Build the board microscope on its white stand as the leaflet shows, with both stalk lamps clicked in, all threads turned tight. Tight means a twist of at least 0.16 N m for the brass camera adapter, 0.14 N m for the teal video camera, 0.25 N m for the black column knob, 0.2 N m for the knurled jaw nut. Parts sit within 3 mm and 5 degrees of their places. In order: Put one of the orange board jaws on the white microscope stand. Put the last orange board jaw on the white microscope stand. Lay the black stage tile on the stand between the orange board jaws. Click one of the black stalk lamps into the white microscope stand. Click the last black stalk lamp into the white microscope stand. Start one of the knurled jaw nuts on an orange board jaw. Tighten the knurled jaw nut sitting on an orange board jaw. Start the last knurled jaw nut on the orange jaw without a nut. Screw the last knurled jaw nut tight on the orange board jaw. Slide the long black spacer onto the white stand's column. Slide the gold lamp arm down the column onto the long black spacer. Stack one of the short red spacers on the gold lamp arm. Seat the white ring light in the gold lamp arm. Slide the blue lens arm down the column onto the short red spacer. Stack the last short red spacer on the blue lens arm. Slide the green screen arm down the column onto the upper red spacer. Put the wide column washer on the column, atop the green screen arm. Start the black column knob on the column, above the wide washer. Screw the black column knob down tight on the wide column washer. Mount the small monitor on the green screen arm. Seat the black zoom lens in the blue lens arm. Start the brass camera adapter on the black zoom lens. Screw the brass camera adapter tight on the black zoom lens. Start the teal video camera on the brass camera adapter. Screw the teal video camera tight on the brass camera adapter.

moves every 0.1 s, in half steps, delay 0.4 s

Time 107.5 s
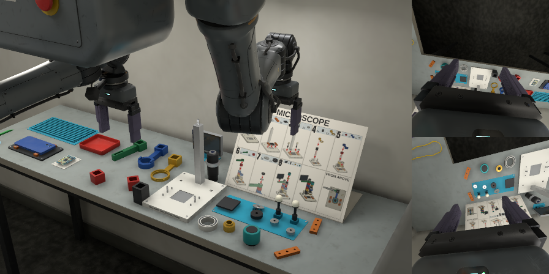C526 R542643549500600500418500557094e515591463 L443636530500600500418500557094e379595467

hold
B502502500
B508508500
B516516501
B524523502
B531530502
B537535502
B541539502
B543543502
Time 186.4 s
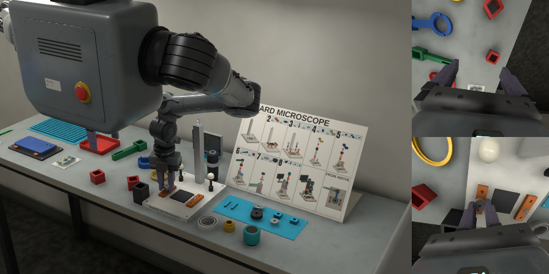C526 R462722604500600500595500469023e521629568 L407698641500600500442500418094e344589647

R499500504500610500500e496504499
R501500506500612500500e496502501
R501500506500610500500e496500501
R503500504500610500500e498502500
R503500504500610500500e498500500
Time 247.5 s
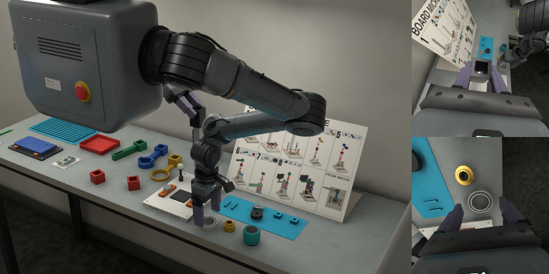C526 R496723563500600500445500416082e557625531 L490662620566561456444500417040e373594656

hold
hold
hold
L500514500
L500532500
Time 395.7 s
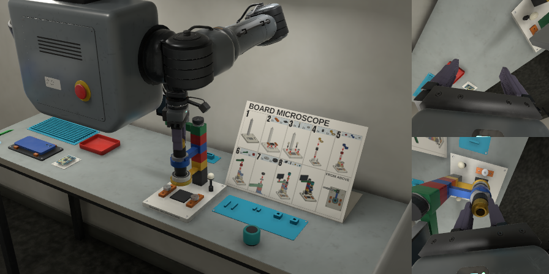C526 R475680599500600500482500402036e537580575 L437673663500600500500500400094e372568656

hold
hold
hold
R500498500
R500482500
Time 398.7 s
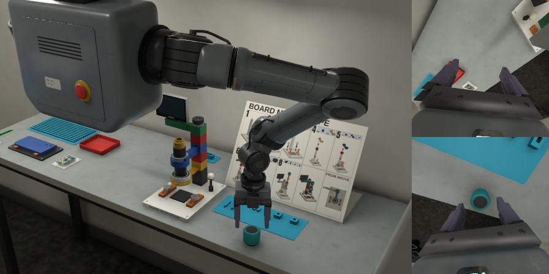C526 R527716543500600500600500494072e571600501 L437673663500600500500500400094e372568656

R500512500
R500526500
R500536500
R500538500
R500530500
R500520500
R502510500
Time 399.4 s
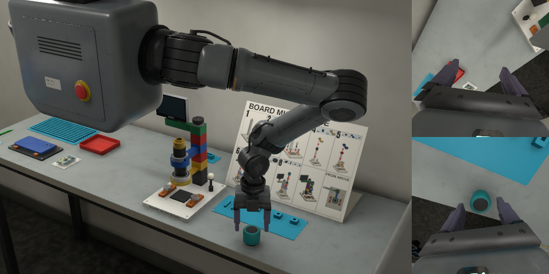C526 R527721543500600500600500494072e570603503 L437673663500600500500500400094e372568656

hold
hold
R498500500500500500467
hold
hold
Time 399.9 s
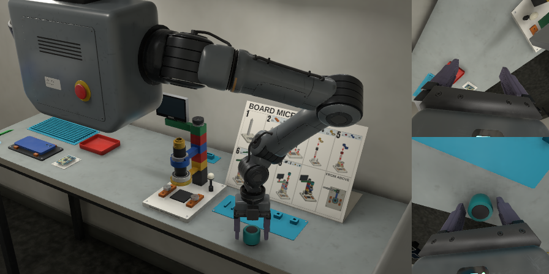C526 R527726542500600500600500494072e570605504 L437673663500600500500500400094e372568656

hold
hold
hold
hold
hold
R500484500
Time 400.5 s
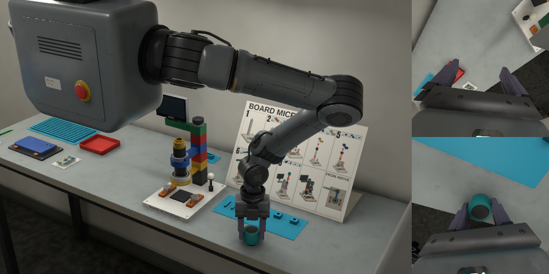C526 R527726543500600500600500494049e570606504 L437673663500600500500500400094e372568656

R499470504500496500500
R488458518500480500500
R472448534500464500500
R460446548498450500500e502482568
R453444555498438500500
R452442559500434498500
R452440557500434500500
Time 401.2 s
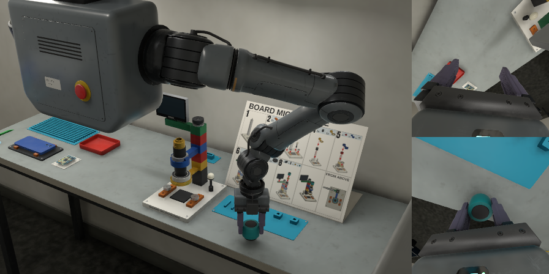C526 R525718545500600500600500504049e571602506 L437673663500600500500500400094e372568656

R453442555500436500500
R454442557500436500500
R452442557500434500500e472460587
R452440557500434500500
R453440553500436500500
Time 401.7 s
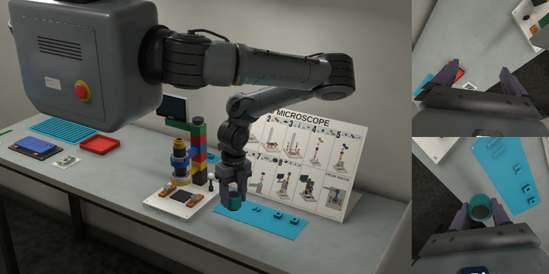C526 R512702561500600500580500560049e568596530 L437673663500600500500500400094e372568656

R451440551500436500500
R450438549500436500500
R450436549500436500500e452432561
R452436547498436500500e449418556
R452438545500434500500e450432545
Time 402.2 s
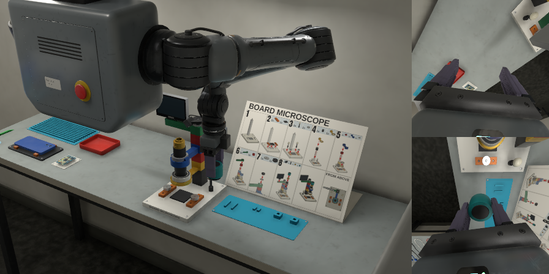C526 R500687575500600500534500594049e561587548 L437673663500600500500500400094e372568656

R448448548500436500500e451454541
R446462550500438500500e445470542
R450484545500448502500e452484535
R459502536500460502500
R477514521500478500500
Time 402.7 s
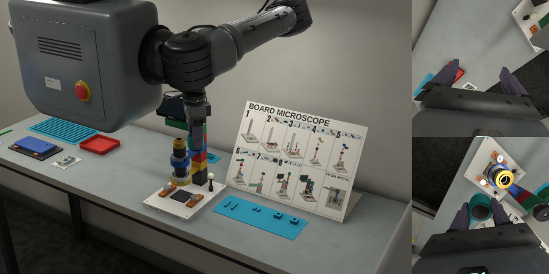C526 R485668589501600500466500594049e545568567 L437673663500600500500500400094e373568656

R491516509
R500510502
R502502500500500500500
hold
R500500500
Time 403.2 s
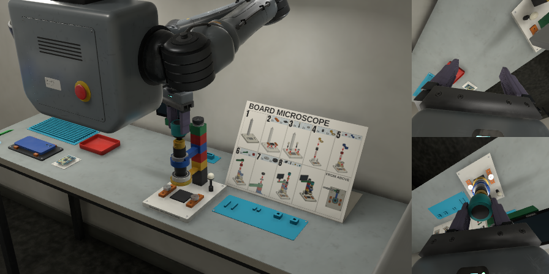C526 R475667599500600500434500575049e536566573 L436673663500600500500500400094e372568656

hold
R500502498
R500504498
R500506500
R500506500
R500508500
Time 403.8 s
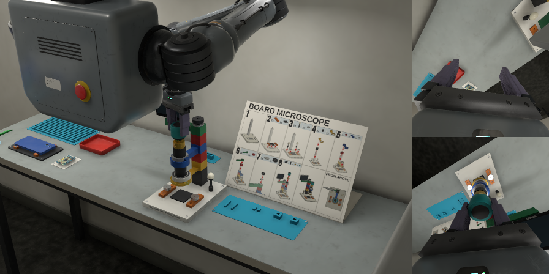C526 R475668599500600500434500575049e536567574 L437673663500600500500500400094e372568656

R500508500
R500504500
R500500500
hold
hold
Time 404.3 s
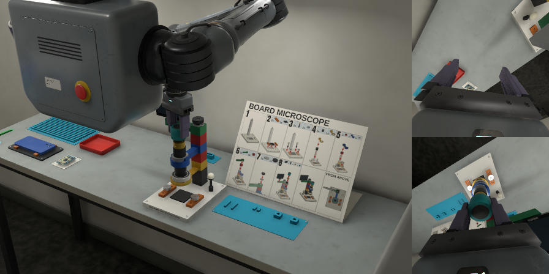C526 R475670599500600500434500575049e536569574 L437673663500600500500500400094e372568656

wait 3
R500500500500548500500
R500500500500598500500
R500500500500612500500e504512499
R502500500500614500500e504494497
R502500500500614500500
R502500498500614500500e498500500
R502500498500614500500e496492501
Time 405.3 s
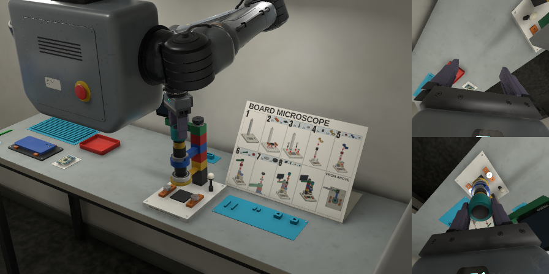C526 R475670599500600500476500597049e537571574 L437673663500600500500500400094e372568656

R502500500500614498500
R502500498500614498500e494500503
R502500498500614500500e498492500
R502500498500614500500
R502500498498616498500e496498503
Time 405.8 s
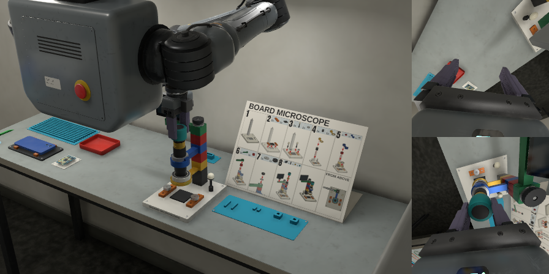C526 R475670599499600500568500573049e537571574 L437673664500600500500500400094e372568656

R502500498498616498500e496490503
R502500498498614498500
R502500498498614500500e498496500
R502500498498614500500
R500500500498614498500e500506502
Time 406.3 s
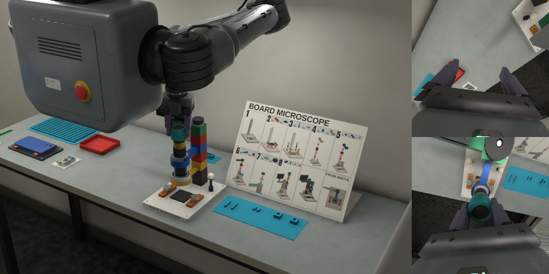C526 R475670599500600501596501472049e537571574 L437673663500600500500500400094e372568656

R500500498498614498500e491492505
R500500498500614500500e500494500
R502500500498614500500e500506500
R502500500498614500500e498496500
R502500500500614500500
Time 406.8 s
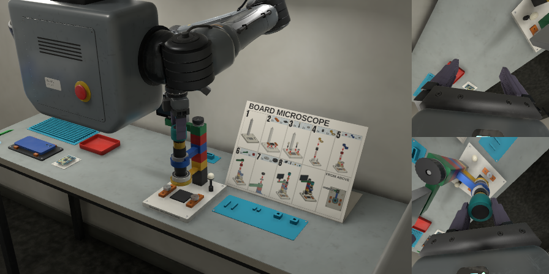C526 R475670599500600500519500402049e537572574 L437673664500600500500500400094e372568656

R502500500500614500500e508518497
R502502500500608500510
R502502500500572500500e502506500
Re492482503
R500502500500464500500e488466504
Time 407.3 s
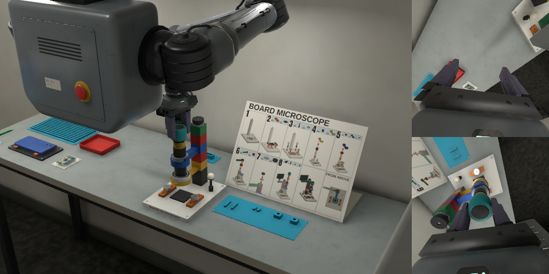C526 R475670599500600500415500448049e537573574 L436673663500600500500500400094e372568656

R498500500498412500500
R500498500498392500500e492470501
R500498500500390502500
R500500498500388500500
R500500500500388500500
